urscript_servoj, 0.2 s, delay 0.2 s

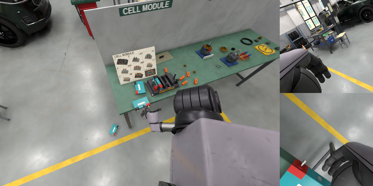R joints -38 7 101 -27 -47 -102, 204 -430 842, 54 -75 -38, -17 35 -92, 43, tips 15 17 125, 23 75 125, 5 76 125, -11 40 67, -27 38 60. L joints -57 8 135 -1 -23 17, 229 275 985, 30 -13 -94, -95 -10 -29, 42, tips 15 -18 124, 23 -75 125, 5 -75 125, -13 -76 122, -34 -76 109. Torso joints 617. Base. Camera 173 -67 1715, 10 -51 -86, -98 -19 0
servoj([-0.6691, 0.1165, 1.7631, -0.4702, -0.8231, -1.7863]) # right
rq_move(140) # right
set_thumb([0.015, 0.017, 0.125]) # right
set_index([0.023, 0.075, 0.125]) # right
set_middle([0.005, 0.076, 0.125]) # right
set_ring([-0.011, 0.040, 0.067]) # right
set_little([-0.027, 0.038, 0.060]) # right
servoj([-0.9989, 0.1416, 2.3475, -0.0109, -0.3969, 0.3031]) # left
rq_move(144) # left
set_thumb([0.015, -0.018, 0.124]) # left
set_index([0.023, -0.075, 0.125]) # left
set_middle([0.005, -0.075, 0.125]) # left
set_ring([-0.013, -0.076, 0.122]) # left
set_little([-0.034, -0.076, 0.109]) # left
set_torso([0.617])
set_base([0.000, 0.000, 0.0000])

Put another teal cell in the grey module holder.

servoj([-0.6223, 0.0452, 1.4891, -1.0333, -0.6928, -1.3353]) # right
rq_move(139) # right
set_thumb([0.015, 0.018, 0.125]) # right
set_index([0.023, 0.076, 0.125]) # right
set_ring([-0.011, 0.040, 0.066]) # right
set_little([-0.027, 0.038, 0.059]) # right
servoj([-0.9987, 0.1427, 2.3477, -0.0085, -0.3971, 0.3027]) # left
rq_move(143) # left
set_middle([0.005, -0.074, 0.125]) # left
set_base([0.000, 0.000, -0.0001])
